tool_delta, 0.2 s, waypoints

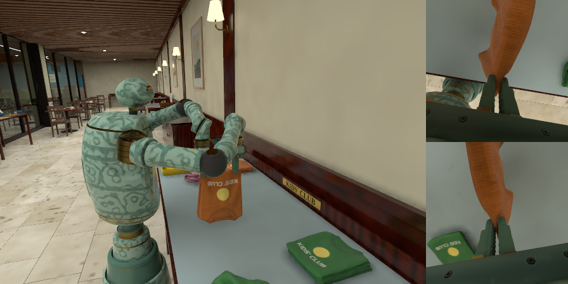R 88 378 1035, 0 100 0, -22 0 98, 7. L -50 378 1009, 1 100 0, 23 -1 -97, 8. Base. Camera 659, -1 23 97, 100 3 0

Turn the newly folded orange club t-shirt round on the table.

R502500501500500496499 L499507500500500496499 B500500500
